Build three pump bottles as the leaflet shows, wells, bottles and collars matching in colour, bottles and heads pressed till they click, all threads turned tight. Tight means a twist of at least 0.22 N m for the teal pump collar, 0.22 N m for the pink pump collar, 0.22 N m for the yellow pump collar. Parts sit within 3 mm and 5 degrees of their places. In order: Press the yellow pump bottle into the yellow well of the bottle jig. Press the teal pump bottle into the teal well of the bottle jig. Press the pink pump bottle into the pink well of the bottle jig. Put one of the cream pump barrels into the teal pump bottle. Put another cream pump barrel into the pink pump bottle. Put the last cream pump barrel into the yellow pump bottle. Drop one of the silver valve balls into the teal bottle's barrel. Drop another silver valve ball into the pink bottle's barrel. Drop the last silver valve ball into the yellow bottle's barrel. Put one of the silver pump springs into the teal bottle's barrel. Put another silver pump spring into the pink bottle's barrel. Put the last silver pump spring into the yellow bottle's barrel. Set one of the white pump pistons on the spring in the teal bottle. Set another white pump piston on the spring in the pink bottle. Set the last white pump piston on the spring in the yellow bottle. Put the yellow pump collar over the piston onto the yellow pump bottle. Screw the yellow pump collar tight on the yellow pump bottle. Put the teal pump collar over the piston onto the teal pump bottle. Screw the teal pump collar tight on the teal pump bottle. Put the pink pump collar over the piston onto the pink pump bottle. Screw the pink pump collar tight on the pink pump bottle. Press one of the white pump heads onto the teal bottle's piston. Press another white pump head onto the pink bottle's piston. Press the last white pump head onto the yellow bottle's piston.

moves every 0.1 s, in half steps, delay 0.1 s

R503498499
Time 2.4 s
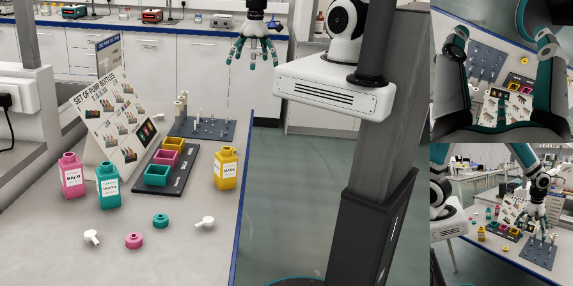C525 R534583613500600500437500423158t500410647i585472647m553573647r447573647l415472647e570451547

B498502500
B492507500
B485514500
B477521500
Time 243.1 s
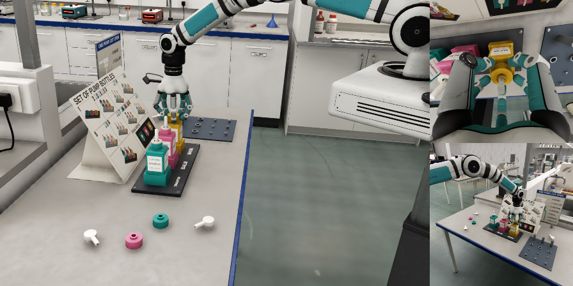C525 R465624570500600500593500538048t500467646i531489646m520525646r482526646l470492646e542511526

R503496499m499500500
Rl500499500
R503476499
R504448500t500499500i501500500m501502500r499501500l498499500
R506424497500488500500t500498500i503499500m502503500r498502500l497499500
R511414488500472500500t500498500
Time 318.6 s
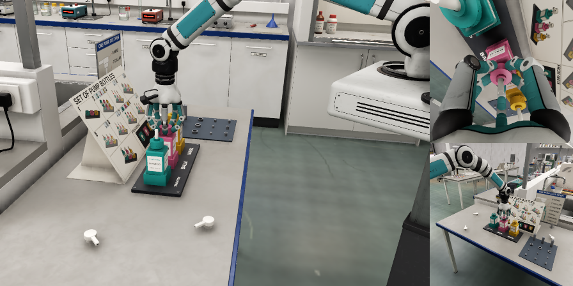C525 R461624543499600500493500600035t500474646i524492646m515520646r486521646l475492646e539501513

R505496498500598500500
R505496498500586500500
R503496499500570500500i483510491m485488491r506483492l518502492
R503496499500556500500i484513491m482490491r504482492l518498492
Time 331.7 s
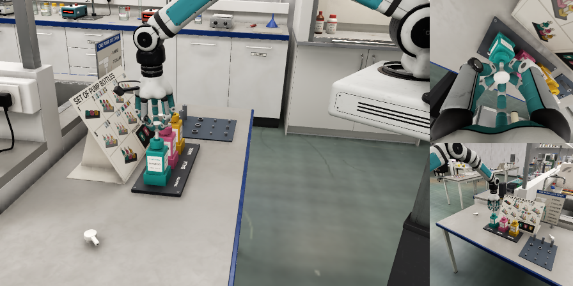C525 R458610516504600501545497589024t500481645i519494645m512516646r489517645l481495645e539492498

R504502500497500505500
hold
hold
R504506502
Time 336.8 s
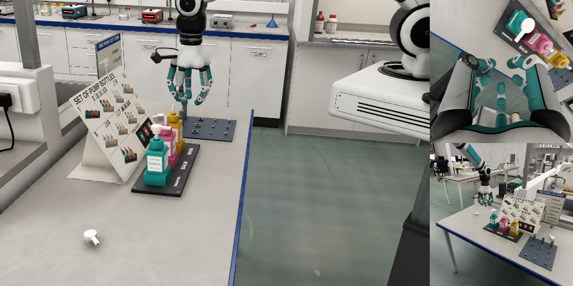C525 R482587511500600499544501590044t500470647i529491646m518525646r482524646l472491646e562463495

B518496500
B525495500
B531494500
B536493500
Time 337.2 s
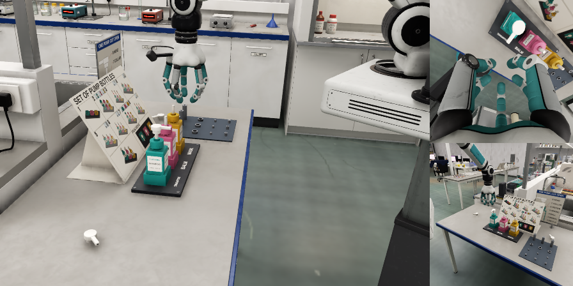C525 R478587517500600500544501590044t500470647i529491646m518525646r482524646l472491646e557463501

B541491500
B545491500
B547490500
B548490500
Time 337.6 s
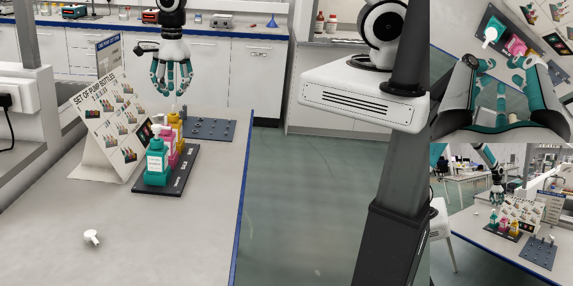C525 R466587531500600499544501590044t500470647i529491646m518525646r482524646l472491646e546463515

B549490501
B548491501
B545491500
B542491500
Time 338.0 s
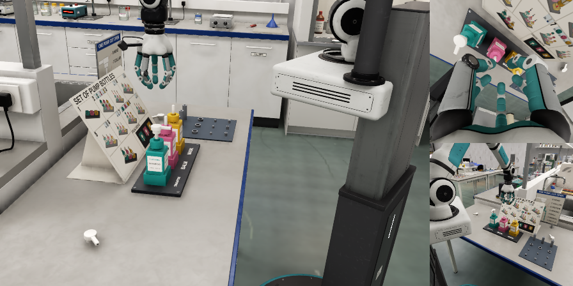C525 R454588546500600499544501590044t500470647i529491646m518525646r482524646l472491646e532463532

B538492500
B532493500
B526495500
B520496500
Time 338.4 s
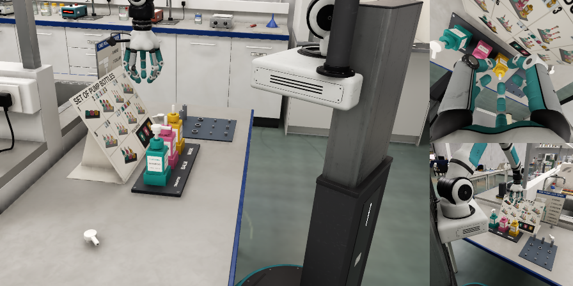C525 R441588562500600499544501590044t500470647i529491646m518525646r482524646l472491646e521462545

B513497500
hold
hold
hold
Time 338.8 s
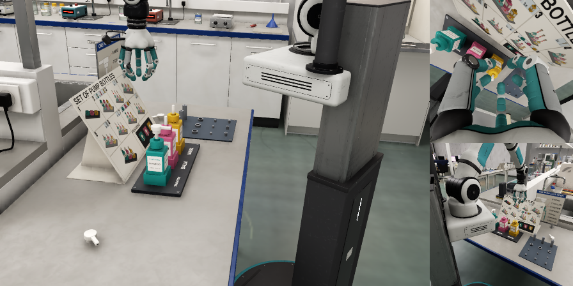C525 R437588566500600499544501590044t500470647i529491646m518525646r482524646l472491646e517462550

hold
hold
hold
hold
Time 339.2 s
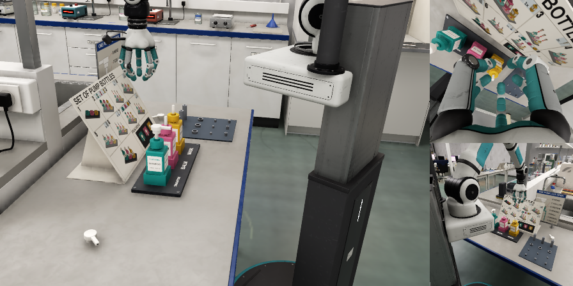C525 R438587566500600499544501590044t500470647i529491646m518525646r482524646l472491646e517463550

hold
R502508471500488500500
R497520442500476500500
R494530418500468500500
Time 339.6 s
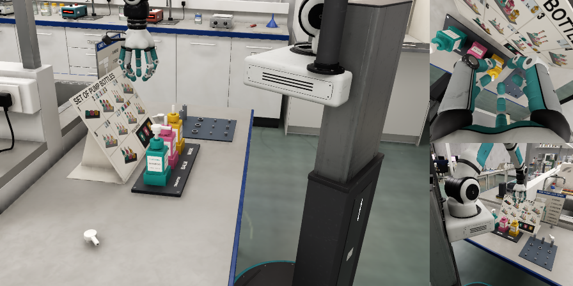C525 R437588565500600499543501590044t500470647i529491646m518525646r482524646l472491646e517463549

R492534405500464500500
R493536399500460500500
R493536399499460502500
R492534398499460502500
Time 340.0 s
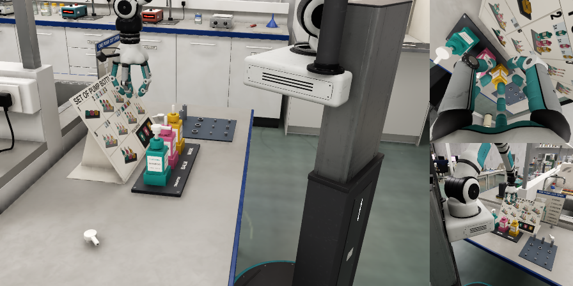C525 R436595546501600500518500598044t500470647i529491646m518525646r482524646l472491646e512466541

R493536399499460502500
R493536399499460502500
R493536399500460500500
R492536398498460499500
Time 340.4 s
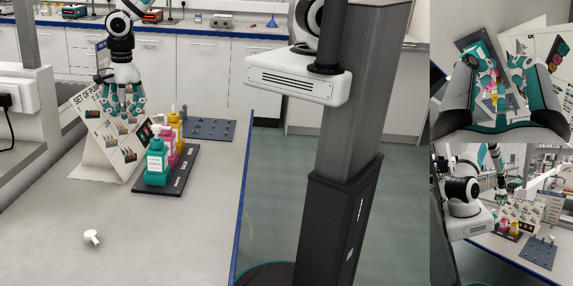C525 R433605520500600500483500599044t500470647i529491646m518525646r482524646l472491646e507472530

R492536398497460501500
R493536399499460502500
R493536399499460502500
R493536399499460502500
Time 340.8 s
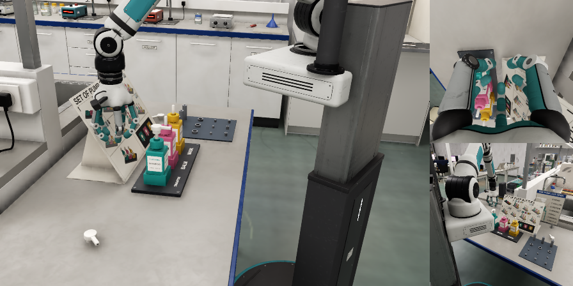C525 R431612500500600500457500590044t500470647i529491646m518525646r482524646l472491646e502480518

R493536399499460502500
R492536400500460500500
R492538400498460499500
R492542400497460501500
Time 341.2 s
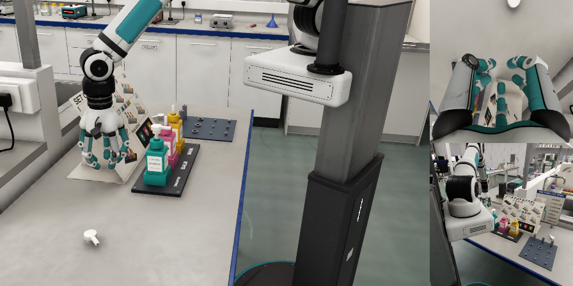C525 R429621477500600501431500573044t500470647i529491646m518525646r482524646l472491646e500492506

R493546403499460502500
R493552408499460502500
R494556418499462502500
R496556444497468501500
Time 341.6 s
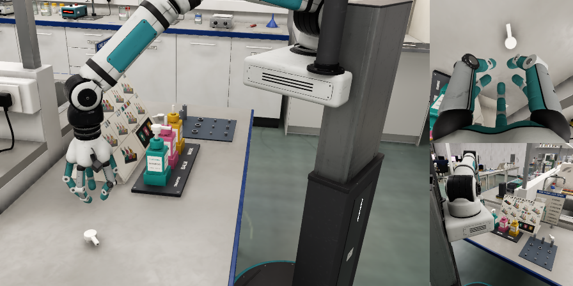C525 R427631455501600501412500548044t500470647i529491646m518525646r482524646l472491646e498509494

R498550470497476501500
R502528488499488502500
R502506496499496502500
hold
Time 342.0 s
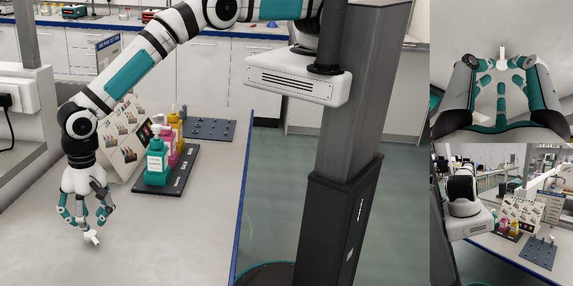C525 R426644444500600501404500527044t500470647i529491646m518525646r482524646l472491646e498524490

R503498504
R503500504
R501514503500502500500
R501528503
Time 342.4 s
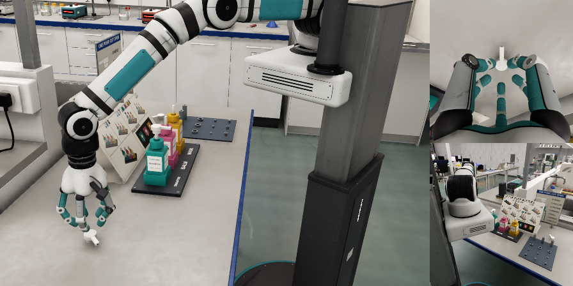C525 R426644444500600500404500527044t500470647i529491646m518525646r482524646l472491646e498524490

R501534503
R501532503499502502500
R504530502
R504526502
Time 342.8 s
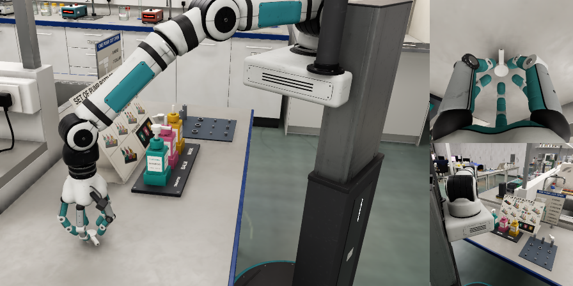C525 R426650444500600500404500528044t500470647i529491646m518525646r482524646l472491646e497531490

R504516502
R502502501
hold
Rt500502500i499500500m499499500r501500500l501500500
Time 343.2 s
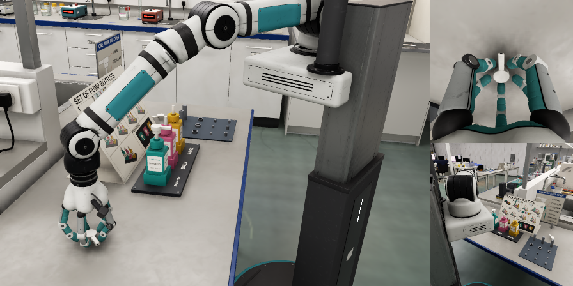C525 R426655444500600500404500528044t500470647i529491646m518525646r482524646l472491646e498534490

Rt500505500i496501500m497496500r503497500l504501500
Rt500508500i493502500m495493500r505494500l508502500
Rt500505500i490503500m494492500r506492500l510503500
Rt500505500i496501500m497496500r502496500l505502500
Rt500505500i495501500m497496500r503496500l505502500
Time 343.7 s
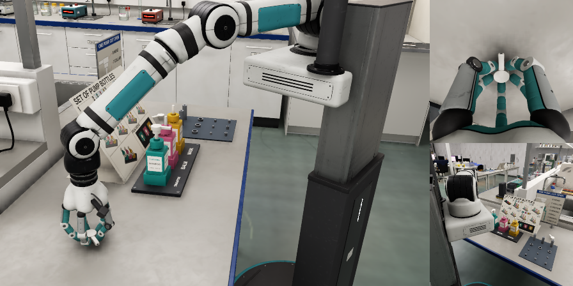C525 R426655444500600500404500528030t500477647i523493647m514519647r486519646l478493647e498534490

Rt500506497i491503496m494492495r505493496l509503495
Rt500517489i475508484m484478483r515479484l525508483
Rt500526482i465511473m478470472r522470473l535511472
Rt500523485i468510476m480473476r520473477l532511476
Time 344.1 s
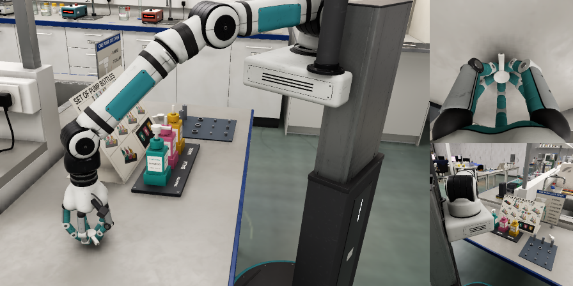C525 R426655444500600500404500528025t500480646i520494646m513517646r488516646l481494646e498534490

Rt500524484i467511474m478471473r521472474l533511474
Rt500525483i466512472m477470471r522471472l535511472
Ri465512472r522470472
R504492502500498500500t500526483i465512472m477469470r523470471l536512471
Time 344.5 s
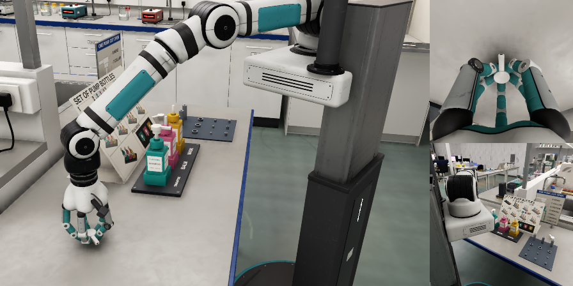C525 R426655444500600500404500528024t500481645i519494645m512516646r488516646l482494646e498534490

R502470508500496500500t500526482i464512471m476469469r523470470l536512470
R501444519500492500500
R499430545502488501500
R497430569502484501500
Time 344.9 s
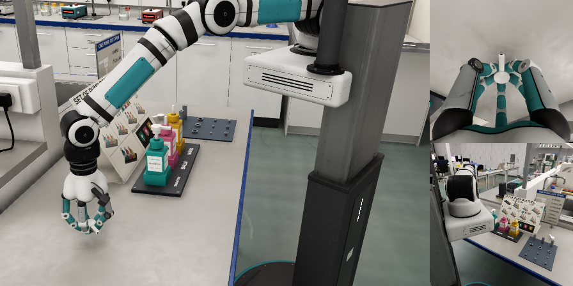C525 R426649446500600500403500525024t500481645i519494645m512516646r488516646l482494646e497527491

R495434586502482501500
R495442593502482501500
R494448595502482501500
R495450597504482502500
